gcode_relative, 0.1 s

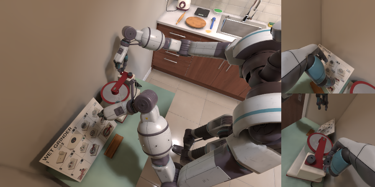R 740 -170 281, 0 -1 -100, 29 96 -1, 13, tips 23 34 153, 24 80 155, 9 55 79. L 636 213 365, 49 -30 -82, -55 -84 -2, 45, tips 21 -13 153, 21 -103 155, 9 -54 93. Base. Camera 384 512 1030, 16 -56 -81, -94 -34 4

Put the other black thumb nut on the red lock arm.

T1 G91 G1 X0.1 Y-0.4 Z-2.8 A0.0 B0.0 C0.0 S0.2
T2 G91 G1 X0.0 Y0.0 Z0.0 A0.0 B0.0 C0.0 S45.1
